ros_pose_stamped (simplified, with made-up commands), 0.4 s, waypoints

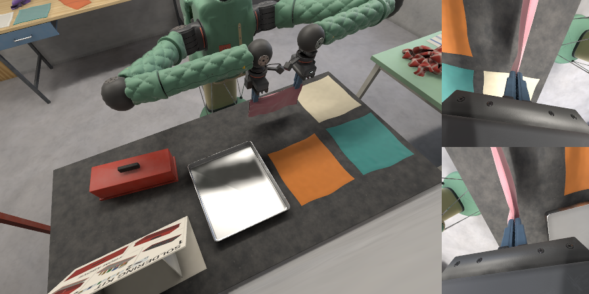R 591 -89 168, 0 0 -100, 100 -6 0, 2. L 599 107 167, 0 0 -100, -100 5 0, 2. Base. Camera 1146 -420 805, -52 14 -84, 38 92 -8
right_pose: {position: {x: 0.5907, y: -0.0887, z: 0.1679}, orientation: {x: -0.727, y: -0.687, z: 0.001, w: 0.001}}
right_gripper: {position: 0.0022}
left_pose: {position: {x: 0.5990, y: 0.1075, z: 0.1674}, orientation: {x: -0.688, y: 0.726, z: 0.000, w: 0.000}}
left_gripper: {position: 0.0021}
base: {forward: 0.0000, left: 0.0000, turn_left: 0.000}

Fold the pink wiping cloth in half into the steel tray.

right_pose: {position: {x: 0.5950, y: -0.0923, z: 0.1686}, orientation: {x: -0.727, y: -0.687, z: -0.002, w: -0.003}}
right_gripper: {position: 0.0018}
left_pose: {position: {x: 0.6037, y: 0.1044, z: 0.1681}, orientation: {x: -0.688, y: 0.726, z: 0.001, w: 0.001}}
left_gripper: {position: 0.0025}
